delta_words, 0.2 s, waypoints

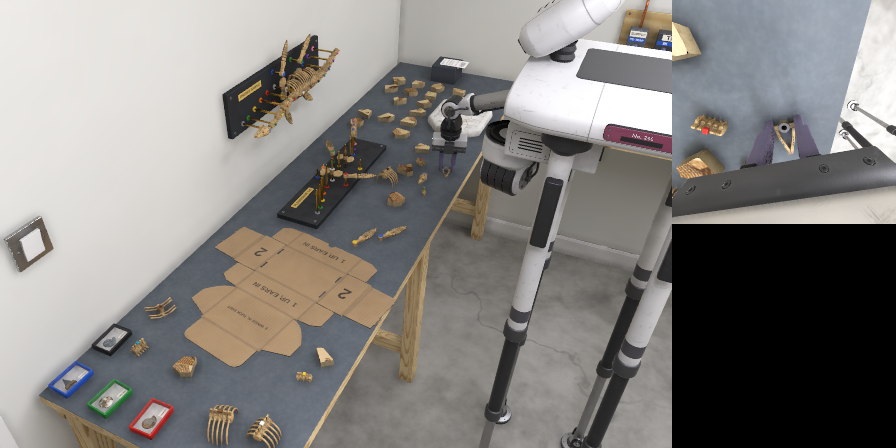R 369 1050 1732, 0 100 0, 98 0 -18, 27. Base. Camera 1062, -1 60 80, 100 1 0

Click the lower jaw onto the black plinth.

R up 34 tipaway 0 close 27 B500500500
